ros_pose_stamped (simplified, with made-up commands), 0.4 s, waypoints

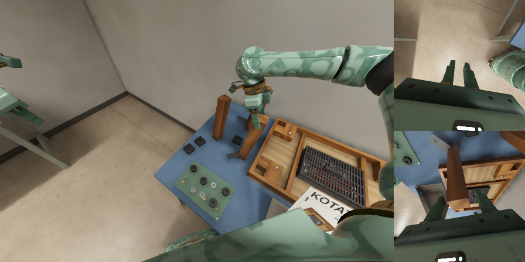R 439 -348 278, -32 -32 -89, 72 -70 -1, 70. L 556 382 358, 21 5 -98, -67 -72 -18, 21. Base. Head -15 50. Camera 153 -20 638, 62 -17 -77, -26 -97 0
right_pose: {position: {x: 0.4389, y: -0.3482, z: 0.2780}, orientation: {x: 0.896, y: 0.379, z: -0.215, w: 0.086}}
right_gripper: {position: 0.0703}
left_pose: {position: {x: 0.5555, y: 0.3821, z: 0.3583}, orientation: {x: -0.922, y: 0.371, z: -0.089, w: 0.062}}
left_gripper: {position: 0.0206}
base: {forward: 0.0000, left: 0.0000, turn_left: 0.000}
head: {pan: -0.263, tilt: 0.871}

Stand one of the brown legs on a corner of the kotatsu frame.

right_pose: {position: {x: 0.4281, y: -0.3585, z: 0.2492}, orientation: {x: 0.896, y: 0.378, z: -0.216, w: 0.087}}
left_pose: {position: {x: 0.5555, y: 0.3821, z: 0.3584}, orientation: {x: -0.922, y: 0.371, z: -0.089, w: 0.062}}
base: {forward: 0.0002, left: 0.0003, turn_left: 0.000}
